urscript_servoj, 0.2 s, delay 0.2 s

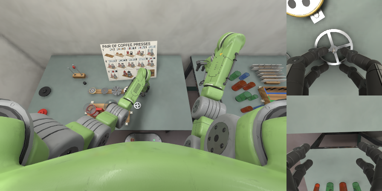R joints 23 -8 78 43 120 148 97, 488 -372 261, 0 0 -100, 100 -1 0, 91, tips 18 -54 147, 18 54 147, -18 53 147, -18 -54 146. L joints -26 16 11 60 147 105 -38, 495 -5 20, 0 0 -100, 86 -51 1, 22, tips 19 19 147, 18 -19 147, -18 -18 147, -18 18 147. Torso joints 834. Base. Head 0 66. Camera 93 -2 857, 40 0 -91, 0 -100 0
servoj([0.4054, -0.1415, 1.3547, 0.7572, 2.0876, 2.5901, 1.6905]) # right
rq_move(70) # right
set_thumb([0.018, -0.054, 0.147]) # right
set_index([0.018, 0.054, 0.147]) # right
set_middle([-0.018, 0.053, 0.147]) # right
set_ring([-0.018, -0.054, 0.146]) # right
servoj([-0.4532, 0.2797, 0.1895, 1.0480, 2.5697, 1.8241, -0.6556]) # left
rq_move(211) # left
set_thumb([0.019, 0.019, 0.147]) # left
set_index([0.018, -0.019, 0.147]) # left
set_middle([-0.018, -0.018, 0.147]) # left
set_ring([-0.018, 0.018, 0.147]) # left
set_torso([0.834])
set_base([0.000, 0.000, 0.0000])
set_head([0.0003, 1.1519])

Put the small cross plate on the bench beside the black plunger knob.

set_thumb([0.018, -0.054, 0.146]) # right
set_middle([-0.018, 0.054, 0.147]) # right
servoj([-0.4531, 0.2626, 0.2140, 1.0731, 2.5482, 1.8689, -0.6770]) # left
rq_move(209) # left
set_middle([-0.018, -0.019, 0.147]) # left
set_ring([-0.018, 0.019, 0.147]) # left
set_base([0.000, 0.000, -0.0001])
set_head([0.0007, 1.1504])
